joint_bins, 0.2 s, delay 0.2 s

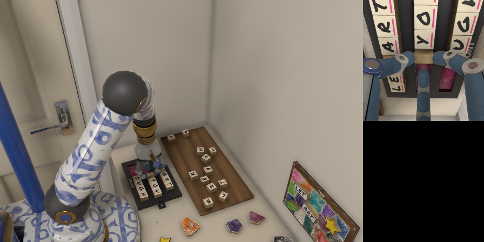R joints 6 28 58 131 -39 40 -78, 300 232 43, 0 0 -100, -93 36 0, 24, tips 0 -21 147, 19 12 147, -14 8 144. Torso joints 498. Camera 203 -620 934, 19 76 -62, 97 -25 -1

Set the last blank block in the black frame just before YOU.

126 129 125 129 125 126 130 15 128 127 128 128 128 128 128 128 128 128
